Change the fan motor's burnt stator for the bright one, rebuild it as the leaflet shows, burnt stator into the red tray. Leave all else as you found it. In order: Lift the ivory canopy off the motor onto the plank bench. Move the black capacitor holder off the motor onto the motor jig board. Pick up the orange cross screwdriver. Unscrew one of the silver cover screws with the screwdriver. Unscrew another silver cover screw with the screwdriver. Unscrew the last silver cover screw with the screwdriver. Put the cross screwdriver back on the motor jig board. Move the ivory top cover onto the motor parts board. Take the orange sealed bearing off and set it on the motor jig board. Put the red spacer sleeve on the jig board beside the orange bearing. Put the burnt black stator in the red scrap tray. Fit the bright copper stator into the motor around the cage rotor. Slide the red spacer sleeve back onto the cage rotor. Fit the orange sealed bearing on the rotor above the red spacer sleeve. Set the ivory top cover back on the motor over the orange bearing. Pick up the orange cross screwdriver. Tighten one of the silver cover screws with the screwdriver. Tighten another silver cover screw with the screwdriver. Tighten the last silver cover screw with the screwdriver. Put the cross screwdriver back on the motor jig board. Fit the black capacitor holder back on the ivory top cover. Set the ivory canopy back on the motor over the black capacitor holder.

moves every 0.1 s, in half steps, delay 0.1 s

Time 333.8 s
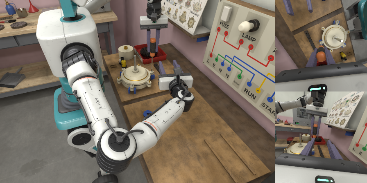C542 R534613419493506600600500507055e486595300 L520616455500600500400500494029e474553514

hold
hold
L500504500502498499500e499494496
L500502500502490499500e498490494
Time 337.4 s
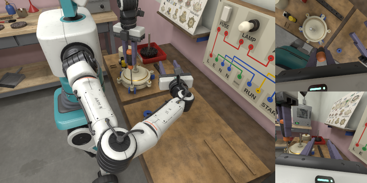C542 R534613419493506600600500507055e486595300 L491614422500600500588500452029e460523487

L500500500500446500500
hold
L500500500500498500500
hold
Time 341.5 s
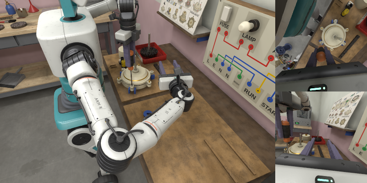C542 R534613419493506600600500507055e486595300 L491615422500600501550499586029e484562495

L500496500500416500500e492478502
L499498498500398500500
L500500500500394500500e490472501
L500500500500394500500
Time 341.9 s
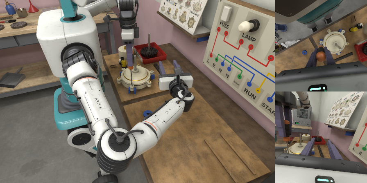C542 R534613419493506600600500507055e486595300 L491614422500600500490500600029e482558496

L502498499500394500500
L500500500500394500500e487470500
L502500499500394500500
L500500500500394500500e484468501
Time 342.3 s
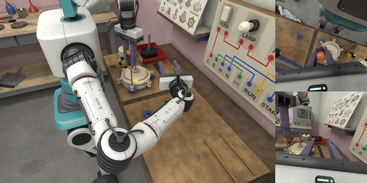C542 R534613419493506600600500507055e486595300 L491614422500600501421500562029e480551496

L500500500500394500500
L500498500500394500500
L501498502498394501500e480464497
L500500500500392500500
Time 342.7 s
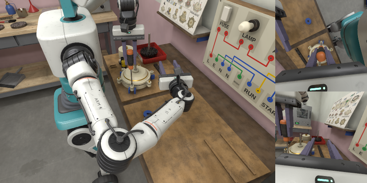C542 R534613419493506600600500507055e486595300 L491614422500600500400500496029e476545495

L500500500500394500500
L500500500500394500500e477464492
L500498500500394500500
L498500501500394500500
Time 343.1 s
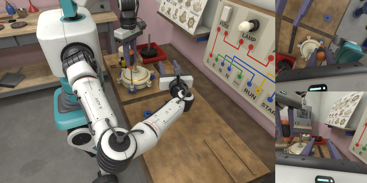C542 R534613419493506600600500507055e486595300 L492614422500600500442500419029e472537494

L498500501499394498500e469464486
L498500501499394498500
L499498498500394500500e467462479
L501500502498394501500
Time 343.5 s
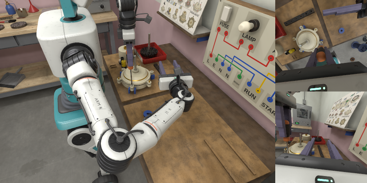C542 R534613419493506600600500507055e486595300 L491614422501600500519500402029e465529491

L501500502498394501500
L500500500500394500500e484486488
L500500500500402500500e496496495
L500506500500438500500
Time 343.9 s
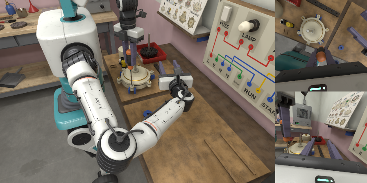C542 R534613419493506600600500507055e486595300 L491614422500600500583500445029e460523487

L500512500500486500500
L500510500500542500500
L500506500500586500500
L500506500500604500500
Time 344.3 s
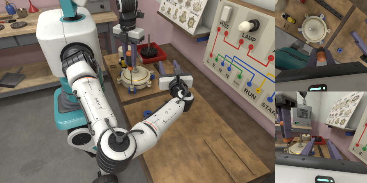C542 R534613419493506600600499507055e486595300 L491615422501600500581500441029e461525487

L500506500500608500500e532538524
L498506501500608500500
L502504499501608502500e528538519
L502504501501610502500
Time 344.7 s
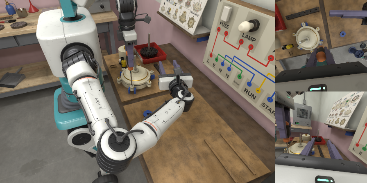C542 R534613419493506600600500507055e486595300 L491616422501600500515500401029e468532492

L502504499501610502500
L501504502500608500500e522536512
L500504500500608500500
L501504502500608500500
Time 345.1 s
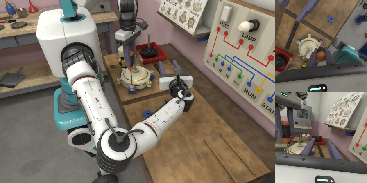C542 R534613419493506600600500507055e486595300 L491616422500600500447500415029e474541495

L501504502500608500500e519534507
L501504502500610500500
L502504501500610500500e516532499
L502504499502608499500e510520499
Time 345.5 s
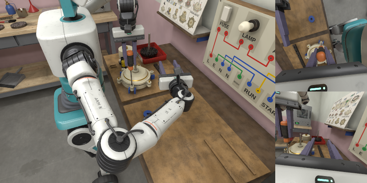C542 R534613419493506600600499507055e486595300 L491616422500600500400500490029e478548496

L501504498502608499500
L502504499500608500500e511526501
L502504499500608500500
L498504501499610498500
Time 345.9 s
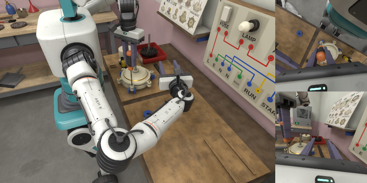C542 R534613419493506600600500507055e486595300 L491616422500600500424499565029e480553496

L498504501499610498500e511528501
L500504500500608500500
L504504499501608502500
L504504499501608502500e508526500
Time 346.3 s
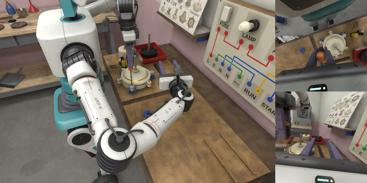C542 R534613419493506600600499507055e486595300 L491616422501600501484500599029e483559496

L502502501498602501500
L499496502498564499500
L499490502498516499500e503512497
L501492498500460500500e501500496
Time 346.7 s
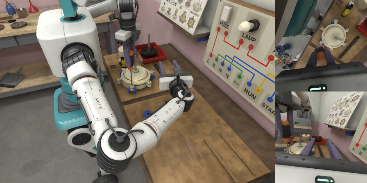C542 R534613419493506600600500507055e486595300 L491615422501600500549500587029e484563495

L504498499501416502500e497486497
L500498500500398500500
L500498500500394500500
L500500500500394500500e490472503
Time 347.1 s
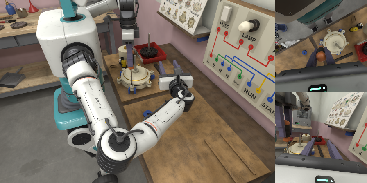C542 R534613419493506600600500507055e486595300 L491614422500600500490500600029e484561495

L500500500500394500500
L500500500500394500500
L500500500500394500500
L502498501500394500500e486468502
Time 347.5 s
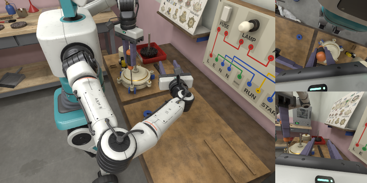C542 R534613419493506600600500507055e486595300 L491615422500600500421500562029e482556496

L500498500500394500500
L500498500500392500500
L500500500500392500500e484468501
L500500500500394500500
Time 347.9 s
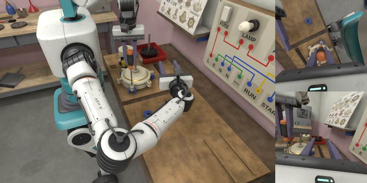C542 R534613419493506600600500507055e486595300 L491614422500600501401500485029e479550496

L500500500500394500500
L500500500500394500500e480464497
L501500502498394501500
L496498501499394498500
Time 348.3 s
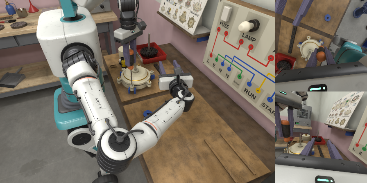C542 R534613419493506600600500507055e486595300 L492614422500600500442500418029e475542495

L498500501500394500500e476464488
L499500498500394500500
L499498498500394500500
L500498500500394500500e470462484
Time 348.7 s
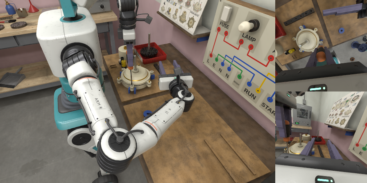C542 R534613419493506600600500507055e486595300 L491614422500600500509500400029e470534493

L501500502498394501500
L499500502498394499500
L498500501499402498500e468466476
L500498500500440500500
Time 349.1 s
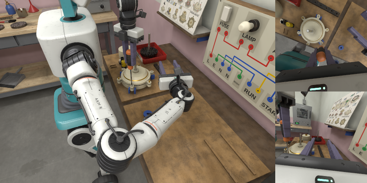C542 R534613419493506600600500507055e486595300 L491614422500600500584499445029e464527490

L501498498500478500500
hold
hold
L498508501
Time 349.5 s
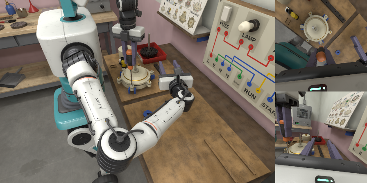C542 R534613419493506600600500507055e486595300 L491614422501600500592500461029e461524487

L500514500501508502500
L502510501501546502500
L500506500500586500500e527528519
L498506501500604500500
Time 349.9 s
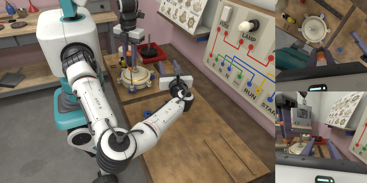C542 R534613419493506600600500507055e486595300 L491616422500600500581500441029e463526488

L498506501500608500500e530538523
L502506499501608502500
L503506503499608502500e530540518
L503506503499608502500
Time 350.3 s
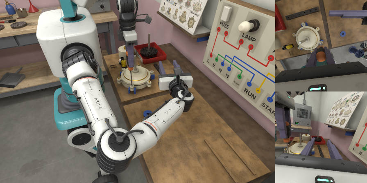C542 R534613419493506600600500507055e486595300 L491616422501600501524500403029e469533492

L500506500500608500500
L500506500500608500500e523536508
L500504500500608500500
L500504500500608500500
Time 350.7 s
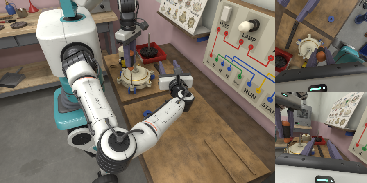C542 R534613419493506600600500507055e486595300 L491616422500600500438500421029e474541495

L500504500500608500500e518536505
L500504500500608500500
L500504500500608500500
L500504500500608500500e513530502
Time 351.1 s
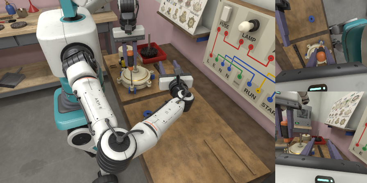C542 R534613419493506600600500507055e486595300 L491616422500600500402500480029e478549496

L500504500500608500500
L500504500500608500500
L500504500500608500500e512530499
L500504500500608500500
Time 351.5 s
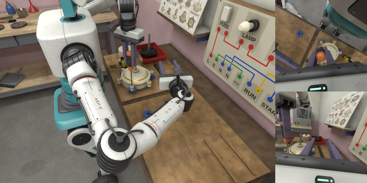C542 R534613419493506600600500507055e486595300 L491616422500600500418500557029e481555496

L500504500500608500500
L500504500500608500500e508526500
L500504500500608500500
L500504500500608500500e502508501
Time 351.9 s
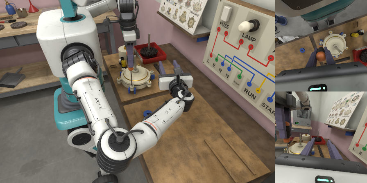C542 R534613419493506600600500507055e486595300 L491616422500600500494500600029e483561495

L500502500500600500500e499496502
L500498500500564500500
L500492500500516500500
L500490500500460500500e494482502
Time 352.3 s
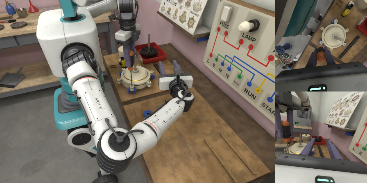C542 R534613419493506600600500507055e486595300 L491616422500600500550500587029e484562495

L500494500500416500500e491474505
L502498499500398500500
L502500499500394500500e488472503
L501500502498394501500
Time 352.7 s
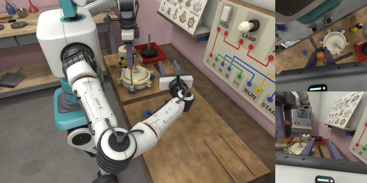C542 R534613419493506600600500507055e486595300 L491615422500600500490500600029e482557496

L500498500500394500500e487470504
L500500500500394500500
L500500500500394500500
L500500500500394500500
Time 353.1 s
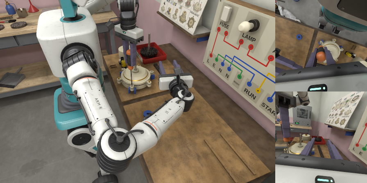C542 R534613419493506600600500507055e486595300 L491615422500600500428500569029e479551496

L499500502500394500500
L500500500500394500500
L500498500500394500500e484468494
L500498500500394500500
